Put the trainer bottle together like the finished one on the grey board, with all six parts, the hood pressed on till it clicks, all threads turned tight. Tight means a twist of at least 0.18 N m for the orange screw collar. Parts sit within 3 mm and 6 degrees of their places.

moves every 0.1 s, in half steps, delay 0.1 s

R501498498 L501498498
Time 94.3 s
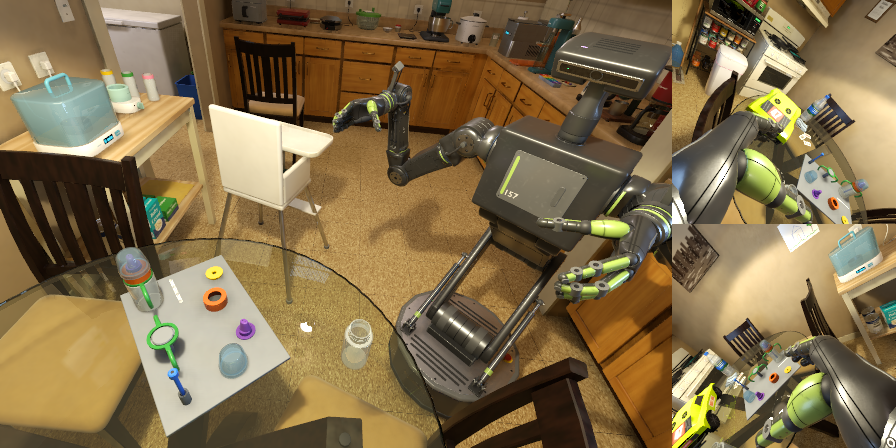C539 R521588470482527405402500518096t515488623i521606624m504606625r487607622l472604602e575649516 L588578339407530522521492597096t515512623i521394624m504394625r487393622l472396602e680612315

R501494498 L501494498
R501482498e500484500 L501482498e500484500
R502466501e503468499 L503468499e502468501
R502452501e499456502 L503454499e500456500
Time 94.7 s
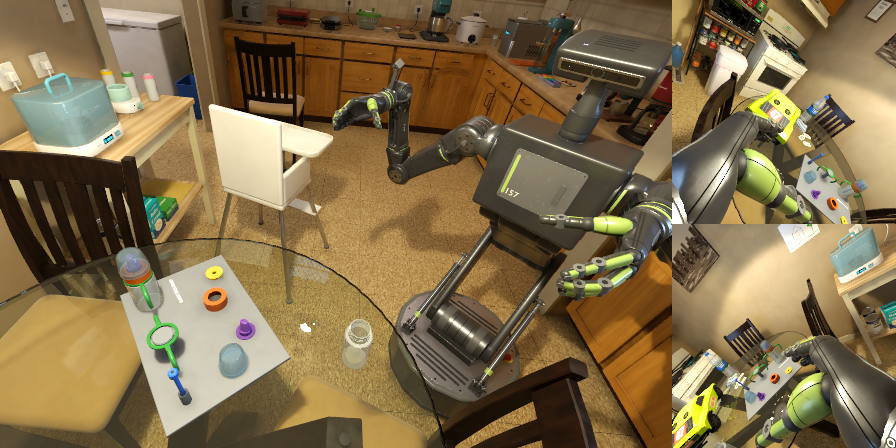C539 R521585470482527405402500518096t515488623i521606624m504606625r487607622l472604602e574648517 L588575339407530522521492597096t515512623i521394624m504394625r487393622l472396602e680610315

R501446498e491448505 L501446498e494450499
R501452498e495454502 L500452500e496454500
R501456498e500458500 L500458500e500458500
R503456499e502458501 L503458499e502460501
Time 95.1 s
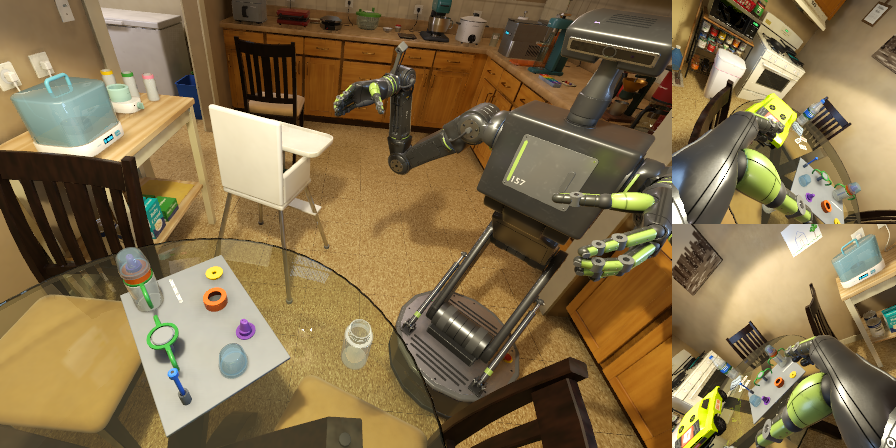C539 R521574470482527405402500518096t515488623i521606624m504606625r487607622l472604602e573637517 L588564339407530522521492597096t515512623i521394624m504394625r487393622l472396602e679600315

R503456499e500458500 L503456499e500458500
R503458499e501462498 L503460499e500460500
R501462498e503464497 L502464501e502462501
R501472498e509472493 L502472501e508468501
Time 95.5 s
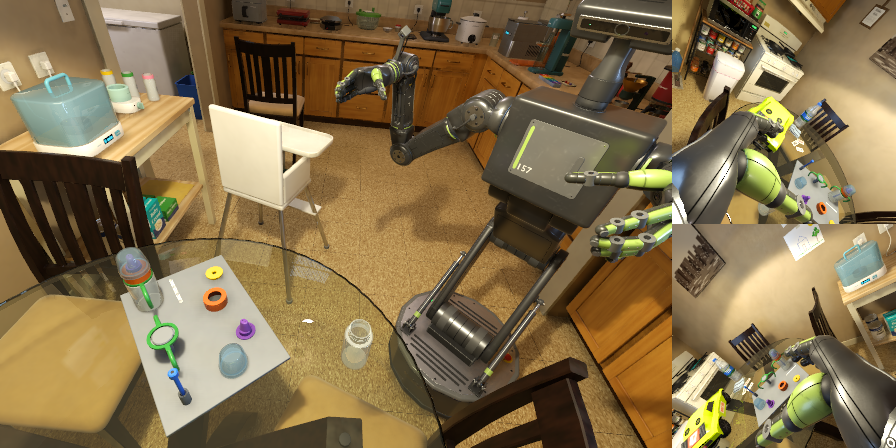C539 R521565470482527405402500518096t515488623i521606624m504606625r487607622l472604602e573628517 L588555339407530522521492597096t515512623i521394624m504394625r487393622l472396602e679591315

R502486501e509486495 L501486498
hold
hold
hold
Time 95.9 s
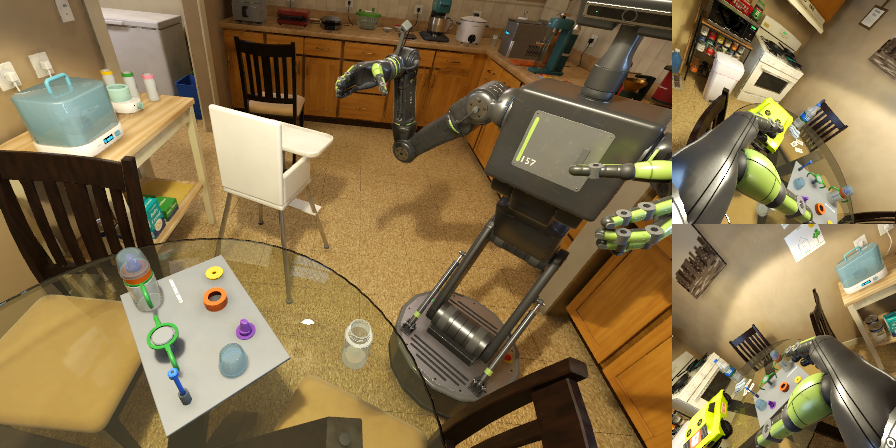C539 R521563470482527405402500518096t515488623i521606624m504606625r487607622l472604602e575624516 L588553339407530522521492597096t515512623i521394624m504394625r487393622l472396602e680587315

hold
hold
B503495502
B509486507
B516475513
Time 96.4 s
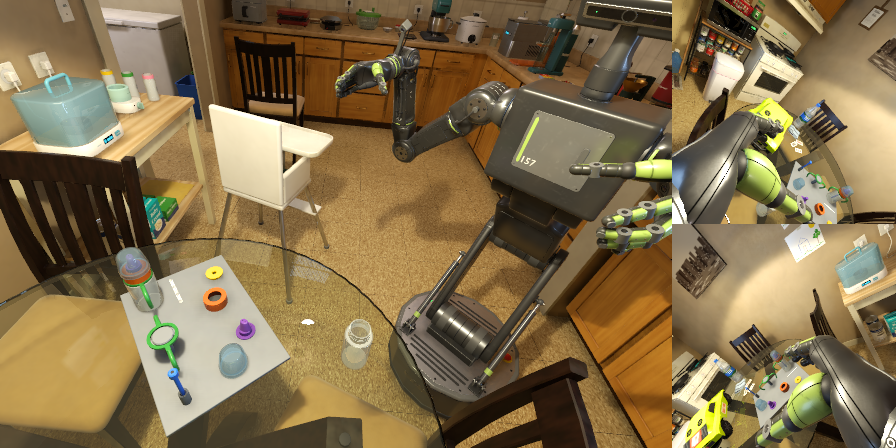C539 R521562470482527405402499518096t515488623i521606624m504606625r487607622l472604602e574624517 L588553339407530522521492597096t515512623i521394624m504394625r487393622l472396602e680587315

B522465517
L485500504 B528457520
B531452523
B533449525
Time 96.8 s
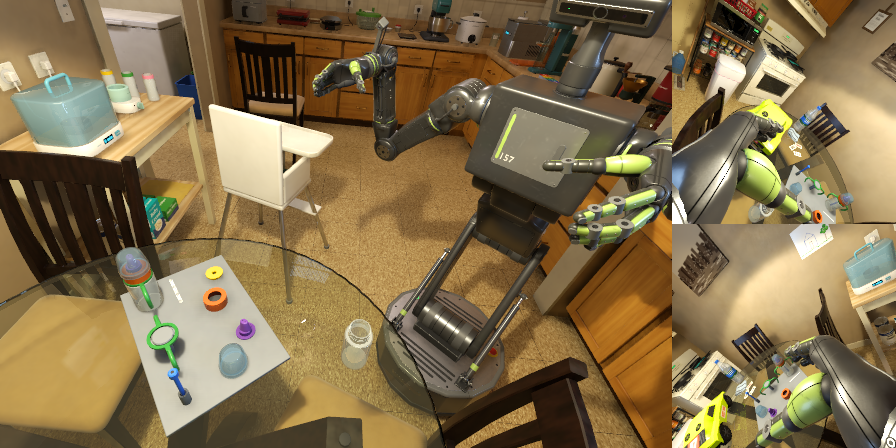C539 R503562468487527404401499513096t515488623i521606624m504606625r487607622l472604602e553624517 L576553340406530518516492598096t515512623i521394624m504394625r487393622l472396602e668587321

B534448526
B533450525
B530454522
B525460519
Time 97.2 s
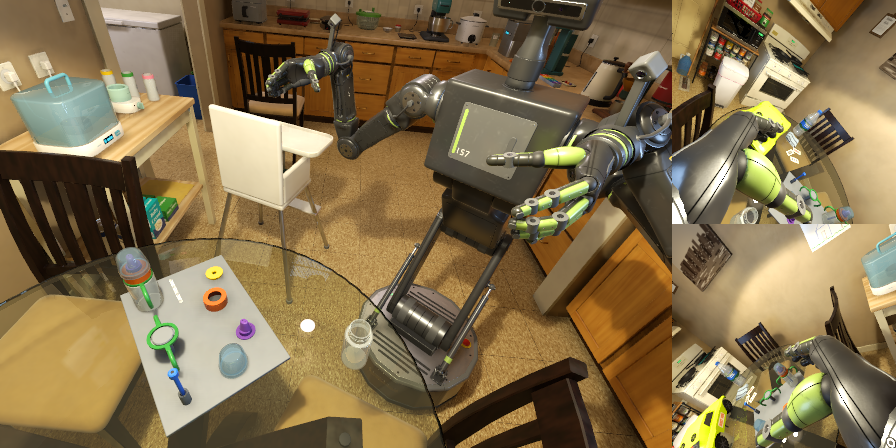C539 R474563462495527404400500506096t515488623i521606624m504606625r487607622l472604602e521624515 L557553341405530510508492599096t515512623i521394624m504394625r487393622l472396602e652587329

B520468516
B514478511
B507489505
hold
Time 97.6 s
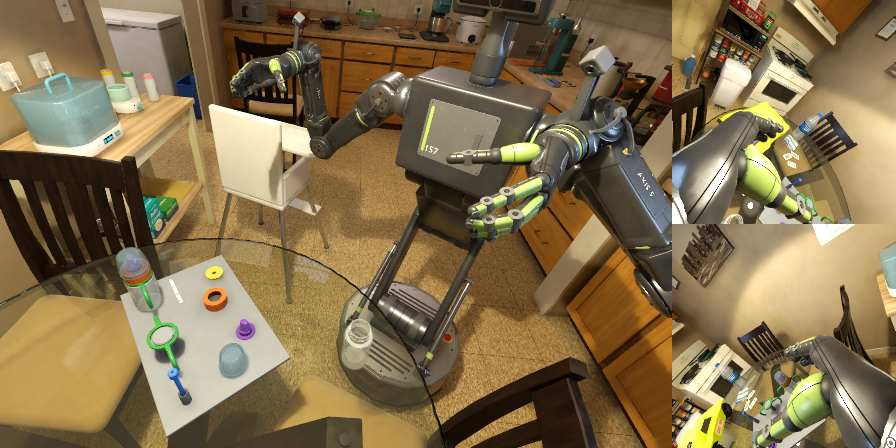C539 R456563458499527404400500501096t515488623i521606624m504606625r487607622l472604602e501624513 L545553341405530506503492600096t515512623i521394624m504394625r487393622l472396602e642587333

hold
hold
hold
hold
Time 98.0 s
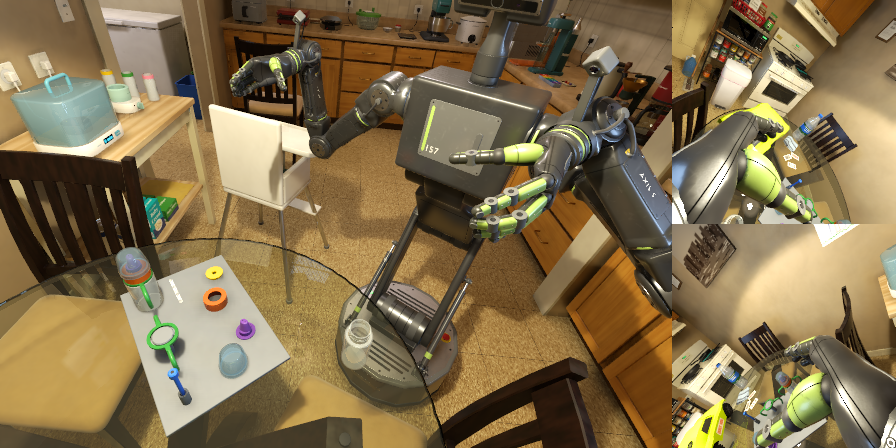C539 R457562457499527404400499500096t515488623i521606624m504606625r487607622l472604602e500624513 L546553340405530505503492600096t515512623i521394624m504394625r487393622l472396602e641587333

hold
hold
hold
hold
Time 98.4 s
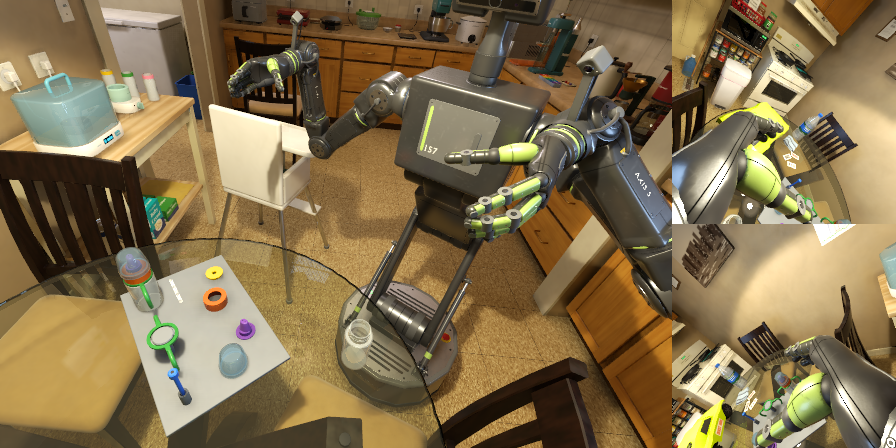C539 R456563457499527404400500501096t515488623i521606624m504606625r487607622l472604602e500624513 L545553341405530506503492600096t515512623i521394624m504394625r487393622l472396602e640587333

hold
Rm500498500
Ri498500500m500481499r500489501l500498501
Ri496500500m500456485r500458494l502476507
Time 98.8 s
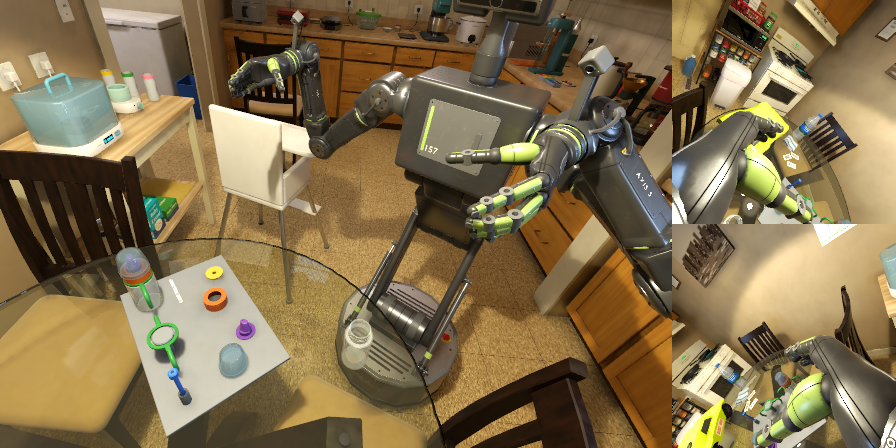C539 R456563457499527404400500501096t515488623i521606624m504605625r487606622l472604602e500624513 L545553341405530506503492600096t515512623i521394624m504394625r487393622l472396602e640587333

Ri495500500m502444462r502436467l506446496
Rm502458456r503448447l507438468
Ri498500500m502481468r502475456l504461454
Rl502488463
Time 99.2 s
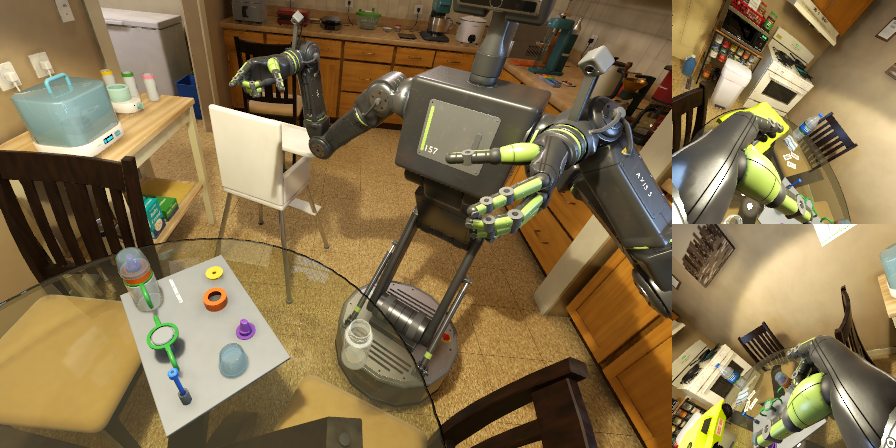C539 R456563457499527404400500501072t515488623i516604624m506545586r490540581l478542587e500624513 L545553341405530506503492600096t515512623i521394624m504394625r487393622l472396602e640587333

Rm500499494l500501483
Rm500500495r500501495l501501494
hold
R502494494494498498500r500500498
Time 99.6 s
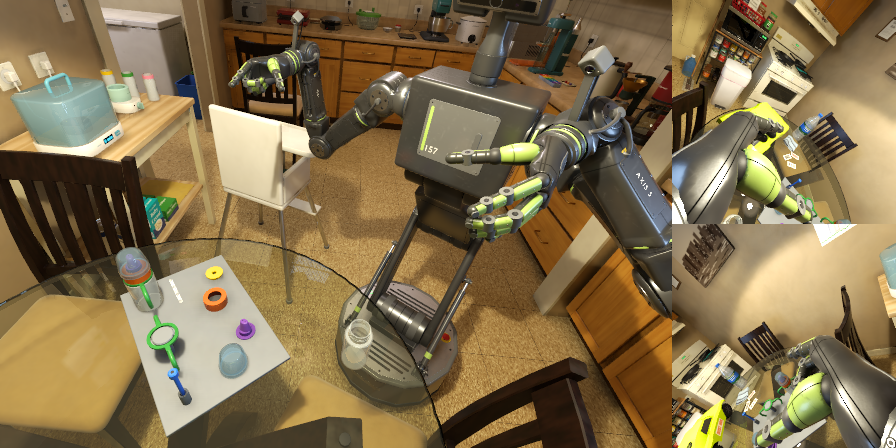C539 R456563457499527404400500501072t515488623i516605624m506543575r490540568l479539560e500624513 L545553341405530506503492600096t515512623i521394624m504394625r487393622l472396602e640587333

R504490484490494493500r500500499
R506486476483488488500e496500494
R507478468474484485500e496502494
R508472462468480478500e495502491
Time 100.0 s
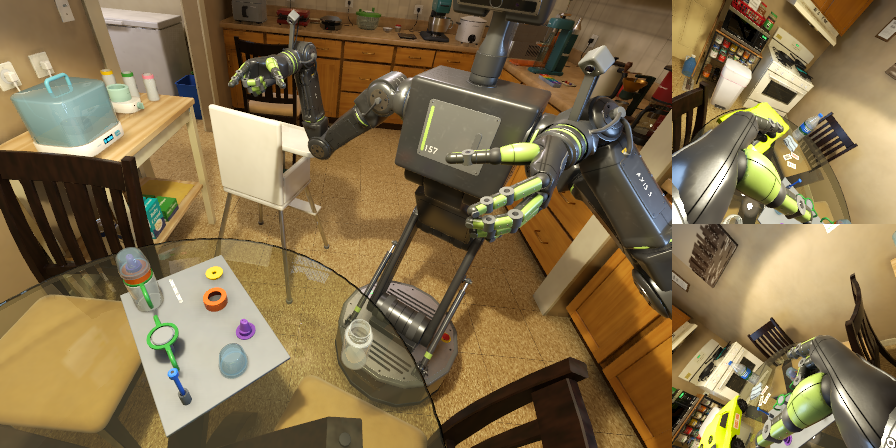C539 R457560453507517402400506494072t515488623i516605624m506543574r490540567l479539560e499624512 L545553341405530505503492600096t515512623i521394624m504394625r487393622l472396602e640587333

R510468456462476471500e493502486
R511462453457472464500e491504481
R510458452452468454500e489504480
R506452455449464446500e489502480
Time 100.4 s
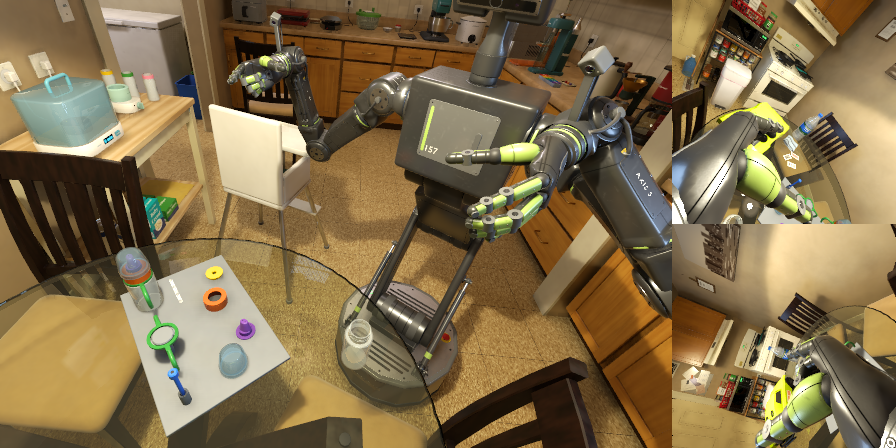C539 R459551444526482405408525470072t515488623i516605624m506543574r490540567l479539560e498625509 L545553341405530505503492600096t515512623i521394624m504394625r487393622l472396602e640587333

R501450457447460436500e488502477
R491450459444456426500e488504473
R480454459447450416500e486504472
R467460460448446408500e487502470
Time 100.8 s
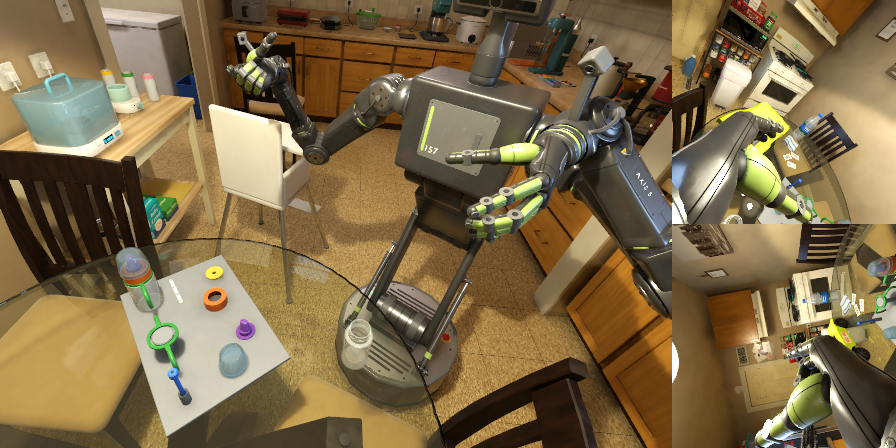C539 R458539435530432433444544430072t515488623i516605624m506543574r490540567l479539560e495625504 L545553341405530505503492600096t515512623i521394624m504394625r487393622l472396602e640587333

R453472458450444398500e487502470
R438488452451440390500e485502468
R424504444454438385500e484500465
R416520436455438381500e484496465
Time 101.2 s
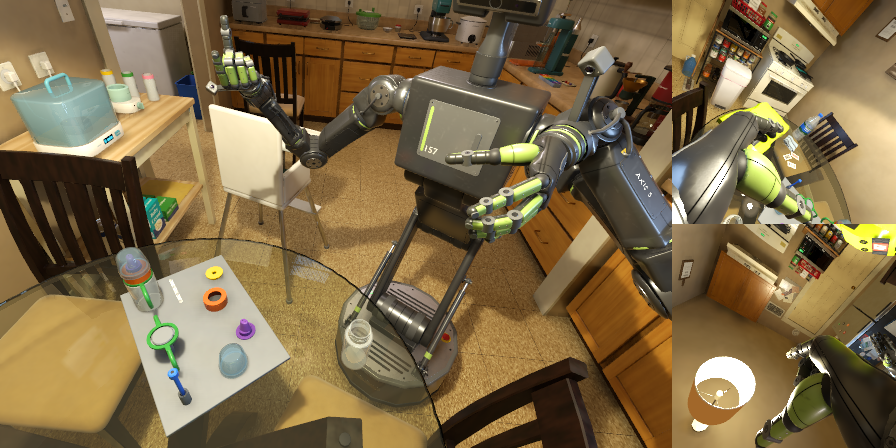C539 R443533426483406470514528405072t515488623i516605624m506543574r490540567l479539560e491626497 L545553340405530505503492600096t515512623i521394624m504394625r487393622l472396602e640587333

R412538430457440377500
R416552427457442377500
R424560424456448379500
R435566422458456384500
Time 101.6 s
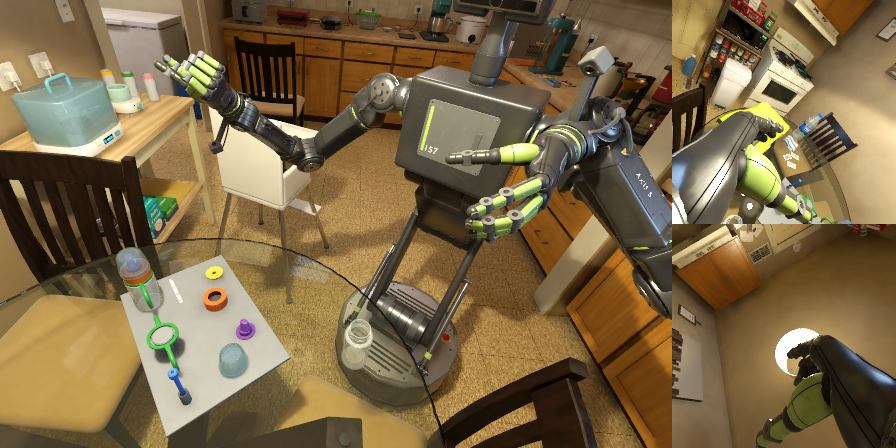C539 R421545410420445475551460424072t515488623i516605624m506543574r490540567l479539560e488625488 L545553340405530506503492600096t515512623i521394624m504394625r487393622l472396602e640587333

R448570423458462389500
R460574424459468391500e480484459
R476576424462474395500e478480465
R487576429465480398500e478478465
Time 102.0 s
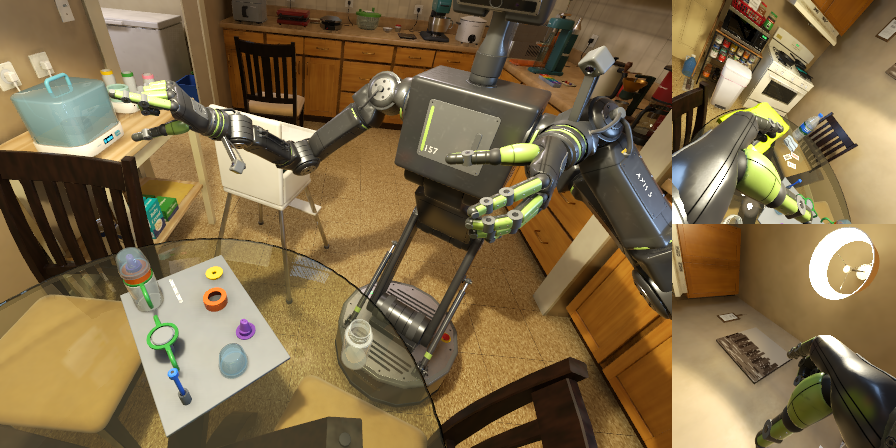C539 R409564392410511458510411455072t515488623i516606624m506543574r490540567l479539560e484622479 L545553340405530505503492600096t515512623i521394624m504394625r487393622l472396602e640587333

R500576433470486402500e481478464
R513574438475494407500e483476464
R524572445479498413500e484476467
R529570452482504419500e484476467
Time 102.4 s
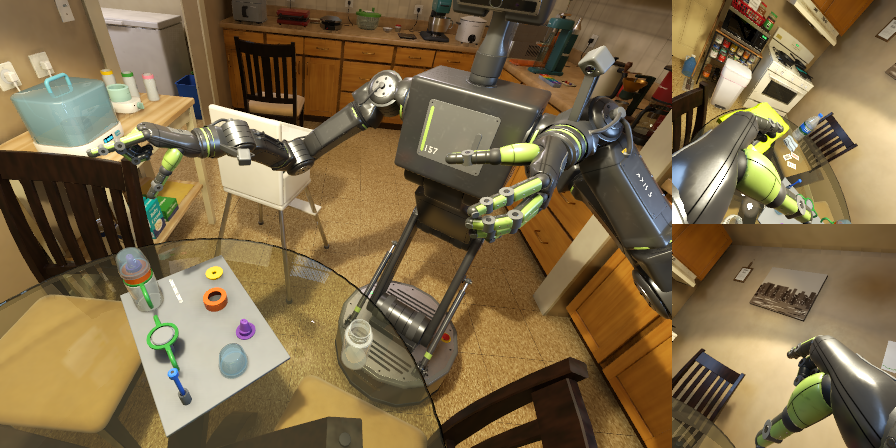C539 R411584376439556444448418475072t515488623i516606624m506543574r490540567l479539560e480617471 L545553340405530506503492600096t515512623i521394624m504394625r487393622l472396602e640587333

R534564460488508425500e485476470
R537558470493510434500e488476473
R537552479496512442500e489478476
R537546485499514447500e490480476
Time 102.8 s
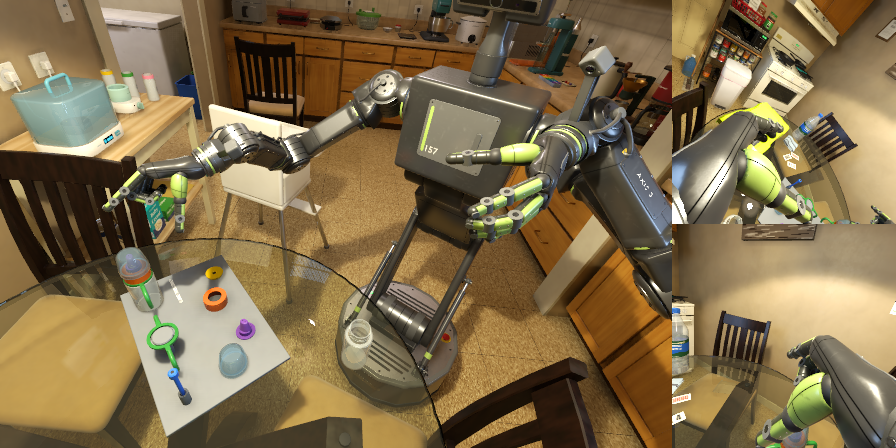C539 R420599368472575440412455486072t515488623i516606624m506543574r490540567l479539560e477613465 L545553340405530506503492600096t515512623i521394624m504394625r487393622l472396602e640587333

R535540489503516453500e490480476
R531532494503516462500e492480479
R527526498504514469500e494484484
R523518501504510476500e495486487
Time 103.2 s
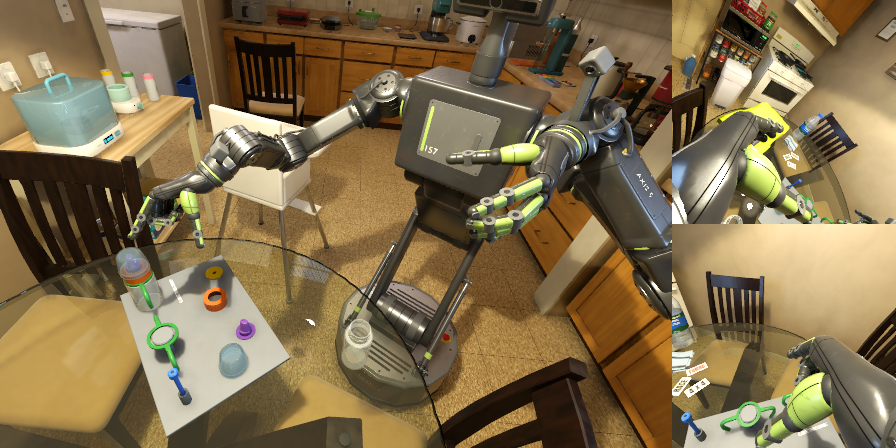C539 R428608366490582443401487498072t515488623i516606624m506543574r490540567l479539560e475609461 L545553340405530506503492600096t515512623i521394624m504394625r487393622l472396602e640587333

R518512503503508482500e498492490
R512508503503506488500e498494490
R508504501503504493500e499494493
hold
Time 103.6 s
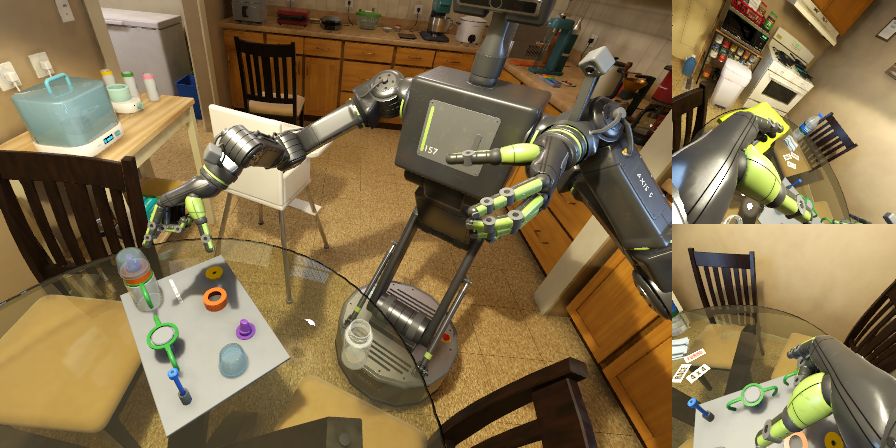C539 R431611366498584445400499503072t515488623i516606624m506543574r490540567l479539560e474607459 L545553340405530506503492600096t515512623i521394624m504394625r487393622l472396602e640587333

R501498503500500500500
hold
hold
hold
hold
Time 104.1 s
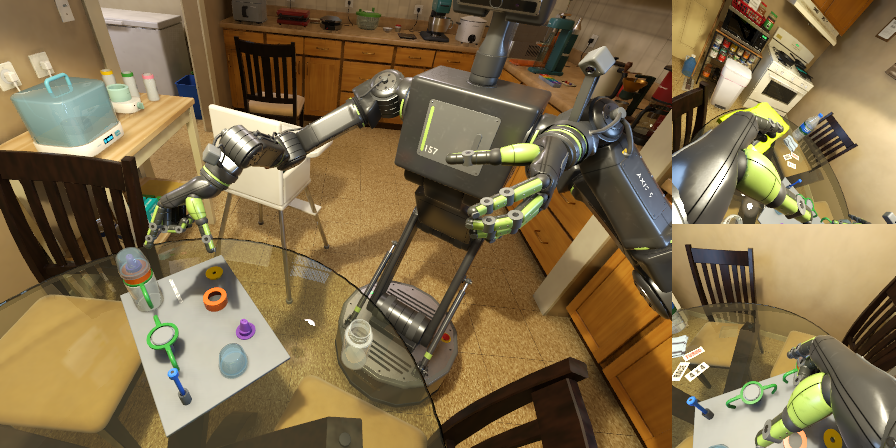C539 R431612366498584446400500504072t515488623i516606624m506543574r490540567l479539560e474606458 L545553340405530506503492600096t515512623i521394624m504394625r487393622l472396602e640587333

R501496503
R503494503
hold
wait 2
R499506497t500505501i500496501 L488514488498504499500t500496501i500505501m500505500r500505500l500503502
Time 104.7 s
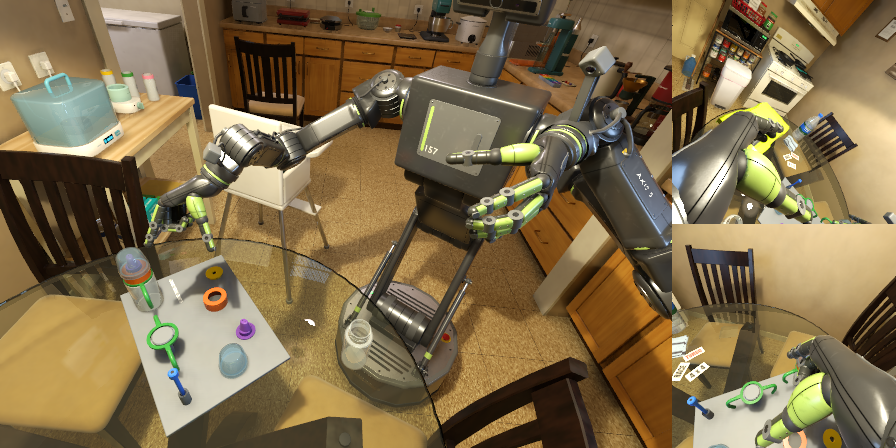C539 R432611366498584446400500504072t515488623i516606624m506543574r490540567l479539560e474606459 L545553340405530506503492600096t515512623i521394624m504394625r487393622l472396602e640587333

R496514494 L475534472498506499500
R495520491i500495501 L464558461497510497500m500505500r500505500l500503502
R494524489t500506502i500493502 L463576458495512496500t500494501i500503500m500500501
R491530485t500522503i500477503m500500498r500501498l500500498 L472592469495514496500t500499500i500501500m500501500
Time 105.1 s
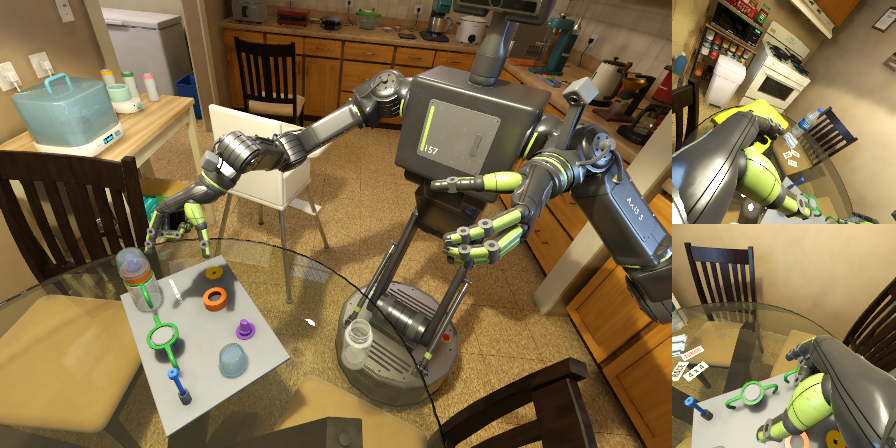C539 R430615365498584446400500504064t515493624i516600625m506543574r490540567l479539560e475607458 L539562334406532511509493599094t515508624i521400625m504399625r488399622l472399604e642592335

R489534485t500510502i500491502m500500499r500501499l500499500 L483600484495516496500e543542527
R489538485t501524500i501477500m500500498r500500497l500500498 L497604503495516496500i500499500e550536530
R487540484t502536495i503465494m500500497r500500497l500500497 L509606515495514496500i500499500e555534534
R488542482t502541492i503460491l501501497 L514606523495512496500e552530535
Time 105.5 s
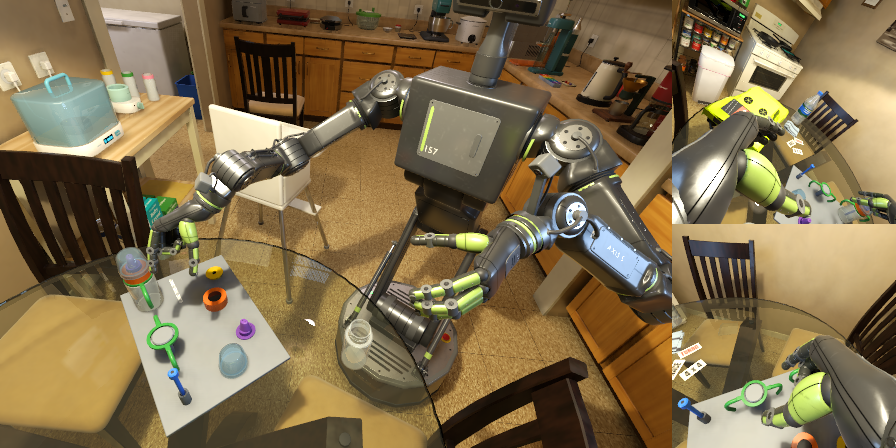C539 R427624361498584446400500504032t516514627i516578628m506544572r490540565l479539558e476609456 L536585332409536521521496598092t515507624i521400625m504400625r488399622l472399604e651602341

R488542482t499488498i498514498m500500502r500500502l500500502 L515604526495512496500
R487538484t498461501i497542502m500500502r500500502l500499503 L515604526495514496500
R488534486m500500502r500500502 L516604524497514497500
R489528489m500500502r500500501 L516598524497512497500
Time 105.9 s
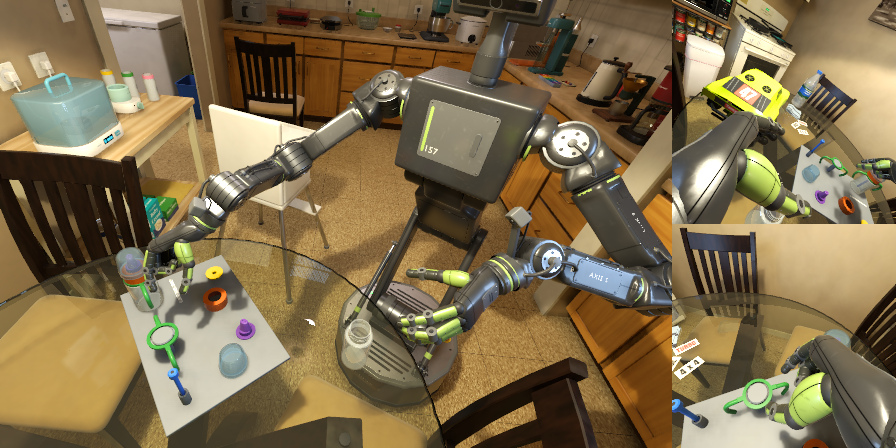C539 R424633357498584446400500504040t515510626i515586626m506543573r490540565l478539559e479611452 L539608337412539529531499595092t515507624i521400625m504400625r488399622l472399604e662608349

R493524491 L516594524496512494500
R494516493 L513574521497510497500
R496510494 L510552513499506497500
R499504497 L505526509499504497500
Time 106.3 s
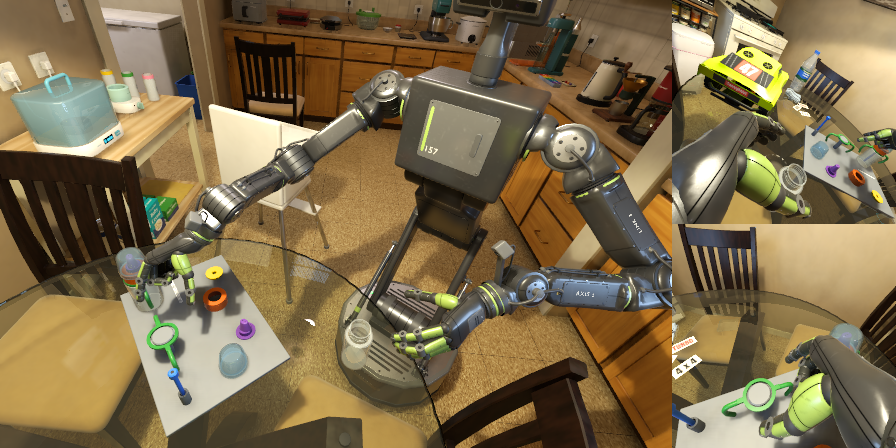C539 R423638355498584446400500504057t514498625i515596625m506543574r490540566l478539559e480611450 L542627342416542535538500592092t515507624i521400625m504400625r488399622l472399604e667612355

hold
hold
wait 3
L499496502
hold
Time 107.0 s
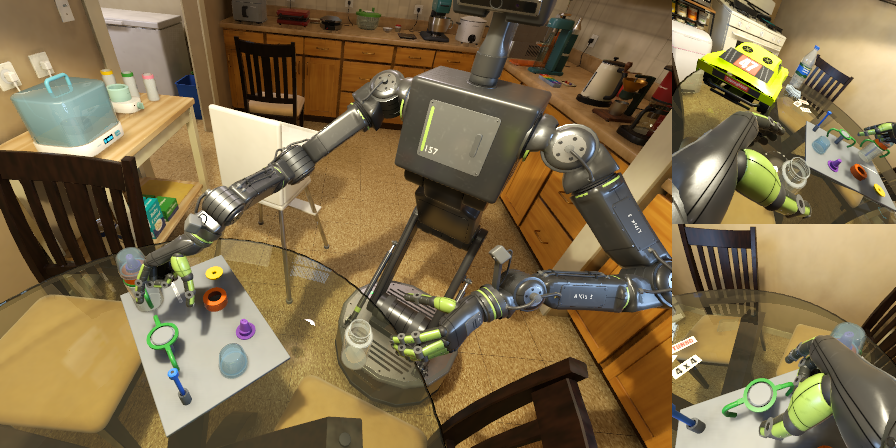C539 R423639354498584446400500504057t514497625i515596625m506543574r490540566l478539559e480611449 L542629342417543536539500592092t515507624i521400625m504400625r488399622l472399604e668612356

L501496503
hold
hold
R500508496t500504500i500495500 L492514503
R498518488 L481532505e478524506
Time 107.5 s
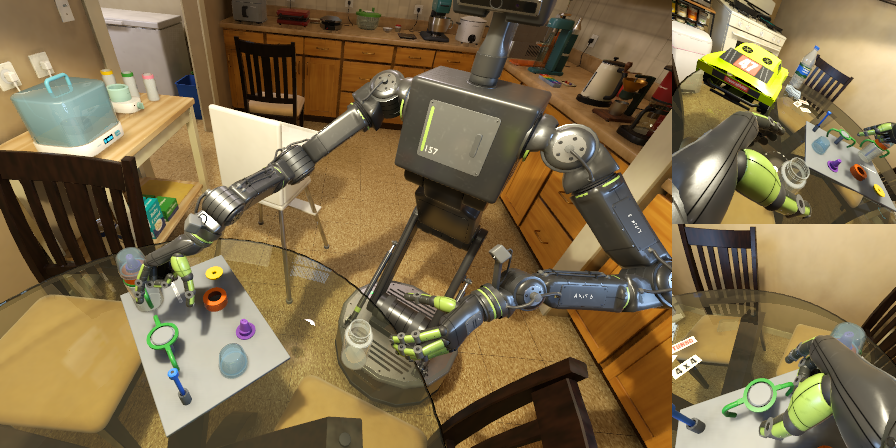C539 R422639354498584446400500504057t514497625i515596625m506543574r490540566l478539559e480611449 L542629343417543536539500592092t515507624i521400625m504400625r488399622l472399604e668612356

R498526484t500504500i500495500 L470548505e467534510
R498530484t500505500i500495500 L465558505e461542516
R498532484498500499500t501518500i501482500m500500497r500501498l501501498 L463562506e459546520
R496532483t500506500i500494500m500500499r500501500l501501500 L462562508e458544521
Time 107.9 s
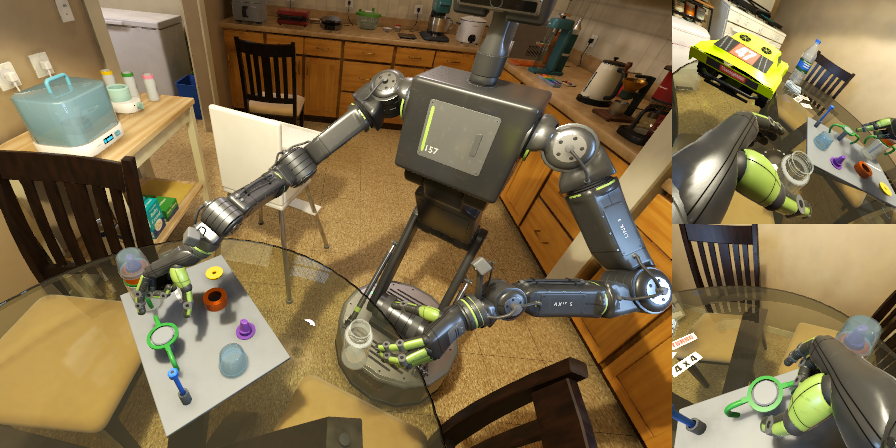C539 R422645351498584446400500504049t515502625i515590625m506543574r490540566l478539559e482611445 L536639343417542536540500592092t515507624i521400625m504400625r488399622l472399604e661619358

R497530481t500496500i500505500m500500501r500500501 L465560507e458540523
R498528484m500500502l500500502 L466558507e458534521
R499524487 L472548505500498500500e464526517
R500518489 L479532504
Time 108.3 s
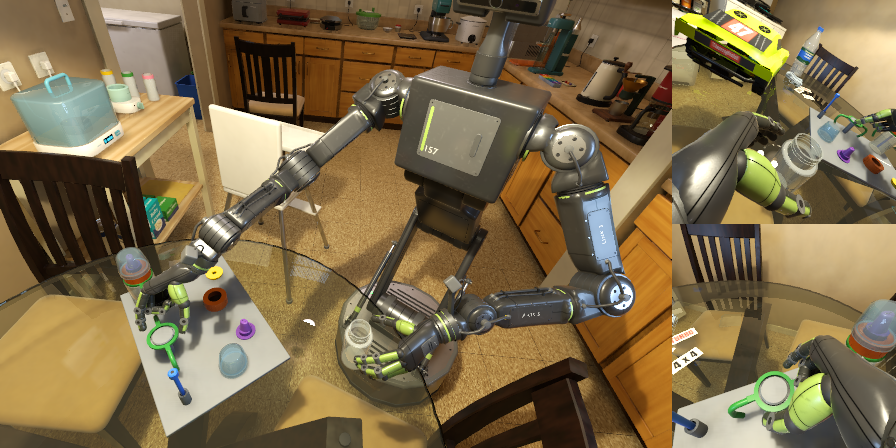C539 R421652347498584446400500504046t515505625i515588626m506543574r490540566l479539559e485611440 L528653344417542536540500592092t515507624i521400625m504400625r487399622l472399604e652628363

R500508496 L492516503
L499504502
hold
hold
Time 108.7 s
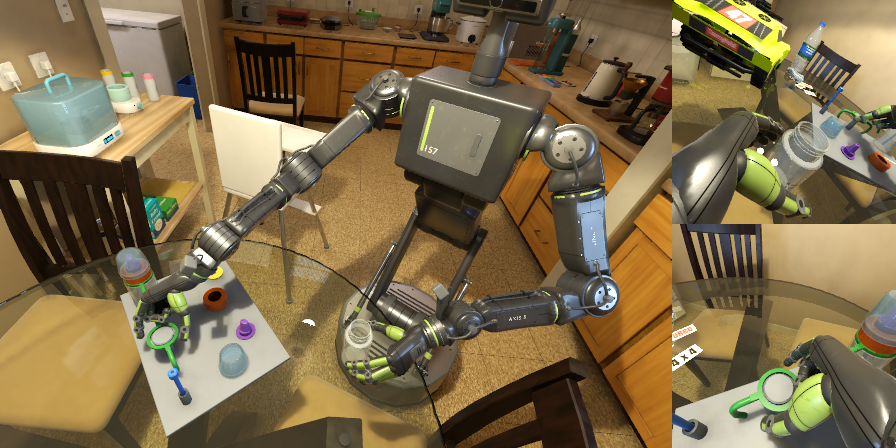C539 R421655345498584445400500504049t515503625i515590626m506543574r490540566l479539560e486610437 L525658345416542535539500592092t515507624i521400625m504400625r488399622l472399604e649630365

Rt500504500i500495500 L500498500t500493500i500506500m500506500r500506500l500504502
R502496501t500510500i500489500 L499498497500498500500t500487500i500512500m500512500r500512500l501510504
R502494501500498500500t500510500 Lt500488500i500512500m500512500r500512500
Rt500510500i500490500 Lt500488500i500511500m500512500r500512500l500508503
Rt500498500i500499500 Lt500487500i500512500m500512500r500512500l500514501
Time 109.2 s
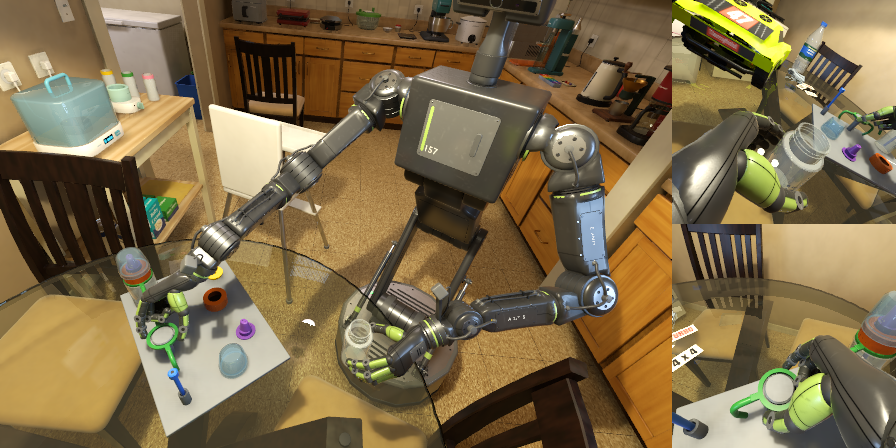C539 R421655345499584446400500503038t515510625i515582626m506543574r490540566l479539560e486610437 L524658344416542535538500592071t515496624i521410625m504410625r488409622l473408608e648631365

Rt501502500i501495500m500500499r500500499l500500499 Lt500487500i500512500m500512500r500512500l500515501
Rt501508499i501490499m500500497r500500497l500500497 Lt500489500i500508500m500512500r500512500
Rt501513499i501488498l501500497 Lt500497500i500501500m500499500r500502500l500501500
Rm500500497r500500497 Lt500490499i500501499m500499499l500498500
